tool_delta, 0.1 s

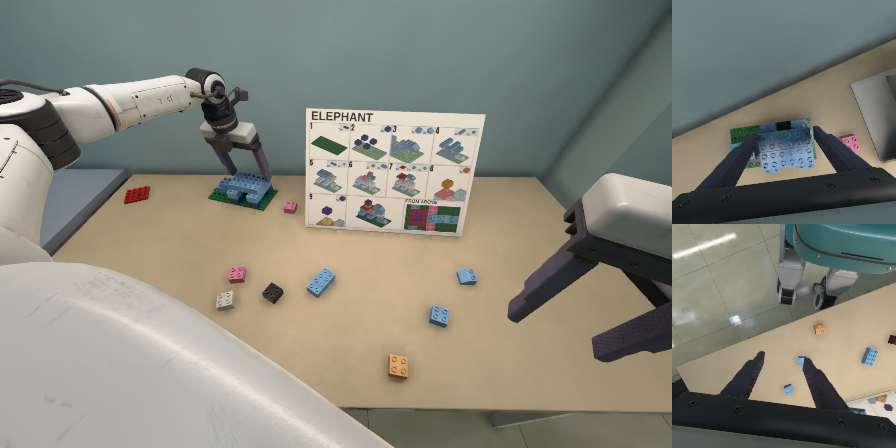R 244 269 102, 0 100 0, -87 0 50, 70. L -256 428 612, 6 98 20, 96 0 -28, 105. Base. Head 30 47. Camera 503, 0 73 69, 100 0 0

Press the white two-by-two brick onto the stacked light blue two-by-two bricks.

R500500500 L490504485500499499500 B500500500
